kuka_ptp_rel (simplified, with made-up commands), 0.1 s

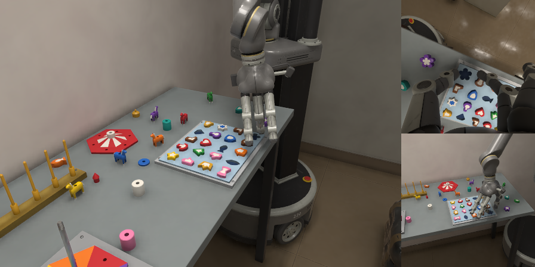R joints -30 34 22 105 -16 51 -15, 384 426 867, -13 11 -98, 61 80 1, 40, tips 0 -33 176, 30 118 162, 0 31 179, -30 120 161. Torso joints 705. Base. Camera 910 1042 1278, -41 -77 -49, -88 48 -2

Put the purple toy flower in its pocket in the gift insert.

PTP_REL {A1 -1.70, A2 -2.68, A3 -0.58, A4 3.95, A5 -0.50, A6 -2.04, A7 3.39}
GRIP(41.1)
